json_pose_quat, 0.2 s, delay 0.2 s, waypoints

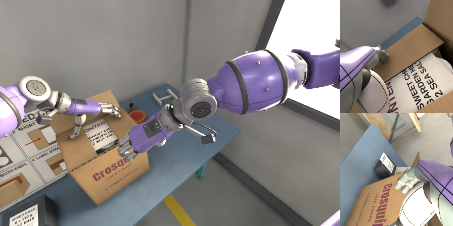R 400 -79 296, 39 10 -92, -9 99 7, 74, tips 15 2 124, 21 91 125, 4 92 125, -12 92 122. L 589 35 255, 1 -2 -100, -24 97 -2, 96, tips 15 37 106, 21 -130 107, 4 -131 108, -12 -131 105. Base. Head -25 42. Camera 128 -35 675, 68 -31 -67, -42 -91 0
{"right": {"position": [0.400, -0.079, 0.296], "rotation": [0.199, -0.037, 0.978, 0.045], "gripper": 0.074, "thumb": [0.015, 0.002, 0.124], "index": [0.021, 0.091, 0.125], "middle": [0.004, 0.092, 0.125], "ring": [-0.012, 0.092, 0.122]}, "left": {"position": [0.589, 0.035, 0.255], "rotation": [0.003, -0.122, 0.992, -0.012], "gripper": 0.096, "thumb": [0.015, 0.037, 0.106], "index": [0.021, -0.130, 0.107], "middle": [0.004, -0.131, 0.108], "ring": [-0.012, -0.131, 0.105]}, "base": [0.000, 0.000, 0.000], "head": [-0.435, 0.732]}

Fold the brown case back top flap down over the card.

{"right": {"position": [0.453, -0.066, 0.318], "rotation": [0.200, -0.035, 0.978, 0.045], "index": [0.021, 0.092, 0.125], "middle": [0.004, 0.091, 0.125], "ring": [-0.013, 0.092, 0.122]}, "left": {"position": [0.588, 0.037, 0.248], "rotation": [-0.001, -0.122, 0.992, -0.007], "thumb": [0.015, 0.034, 0.108], "middle": [0.004, -0.122, 0.112]}}
